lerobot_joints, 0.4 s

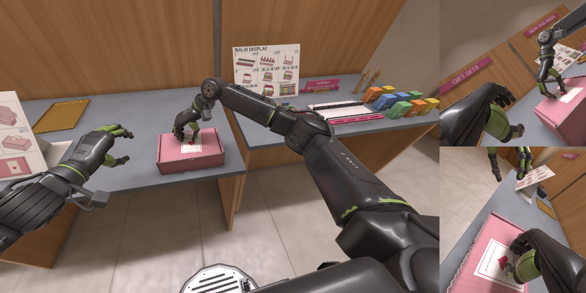R joints 79 19 -72 69 93 -67 -32, 571 -3 940, 2 0 -100, 24 97 0, 29, tips 16 29 123, 20 74 125, 4 72 124, -12 74 121, -27 75 109. L joints 26 62 -29 139 15 -45 53, 478 174 1027, 65 -26 -71, -66 28 -70, 50, tips 15 -14 124, 21 -79 126, 4 -79 125, -12 -80 121, -28 -82 109. Torso joints 386. Base. Camera 102 -16 1357, 68 -16 -71, -23 -97 0
{"right_j1.pos": 79.2, "right_j2.pos": 19.4, "right_j3.pos": -71.7, "right_j4.pos": 68.9, "right_j5.pos": 92.9, "right_j6.pos": -66.9, "right_j7.pos": -32.0, "right_grip.pos": 30, "right_thumb_x.pos": 15.8, "right_thumb_y.pos": 28.8, "right_thumb_z.pos": 123.2, "right_index_x.pos": 20.4, "right_index_y.pos": 73.9, "right_index_z.pos": 125.0, "right_middle_x.pos": 4.1, "right_middle_y.pos": 71.9, "right_middle_z.pos": 124.4, "right_ring_x.pos": -12.5, "right_ring_y.pos": 73.7, "right_ring_z.pos": 121.3, "right_little_x.pos": -27.5, "right_little_y.pos": 75.4, "right_little_z.pos": 109.1, "left_j1.pos": 25.7, "left_j2.pos": 62.3, "left_j3.pos": -29.4, "left_j4.pos": 138.5, "left_j5.pos": 15.5, "left_j6.pos": -44.7, "left_j7.pos": 53.1, "left_grip.pos": 53, "left_thumb_x.pos": 15.1, "left_thumb_y.pos": -14.0, "left_thumb_z.pos": 124.1, "left_index_x.pos": 21.0, "left_index_y.pos": -79.4, "left_index_z.pos": 125.6, "left_middle_x.pos": 3.7, "left_middle_y.pos": -79.4, "left_middle_z.pos": 125.0, "left_ring_x.pos": -12.4, "left_ring_y.pos": -79.9, "left_ring_z.pos": 121.4, "left_little_x.pos": -27.7, "left_little_y.pos": -82.0, "left_little_z.pos": 109.0, "t1.pos": 386.0, "forward.pos": 0.0, "left.pos": 0.0, "turn_left.pos": 0.0}

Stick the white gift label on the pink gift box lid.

{"right_j1.pos": 78.1, "right_j2.pos": 19.7, "right_j3.pos": -72.6, "right_j4.pos": 69.5, "right_j5.pos": 92.6, "right_j6.pos": -66.3, "right_j7.pos": -31.9, "right_grip.pos": 45, "right_thumb_x.pos": 15.1, "right_thumb_y.pos": 16.4, "right_thumb_z.pos": 124.3, "right_index_x.pos": 20.8, "right_index_y.pos": 73.8, "right_index_z.pos": 125.7, "right_middle_x.pos": 4.1, "right_middle_y.pos": 76.3, "right_middle_z.pos": 125.4, "right_ring_x.pos": -12.5, "right_ring_y.pos": 75.2, "right_ring_z.pos": 121.3, "right_little_x.pos": -28.0, "right_little_y.pos": 76.6, "right_little_z.pos": 109.1, "left_j1.pos": 25.7, "left_j2.pos": 62.4, "left_j3.pos": -29.4, "left_j4.pos": 138.1, "left_j5.pos": 15.6, "left_j6.pos": -44.3, "left_j7.pos": 53.0, "left_grip.pos": 52, "left_thumb_x.pos": 15.2, "left_thumb_y.pos": -14.0, "left_thumb_z.pos": 124.1, "left_index_x.pos": 21.0, "left_index_y.pos": -79.5, "left_index_z.pos": 125.6, "left_middle_x.pos": 3.8, "left_middle_y.pos": -79.3, "left_middle_z.pos": 124.9, "left_ring_x.pos": -12.3, "left_ring_y.pos": -80.2, "left_ring_z.pos": 121.5, "left_little_x.pos": -27.8, "left_little_y.pos": -82.0, "left_little_z.pos": 108.9, "t1.pos": 385.8, "forward.pos": -0.2, "left.pos": 0.1, "turn_left.pos": 0.0}
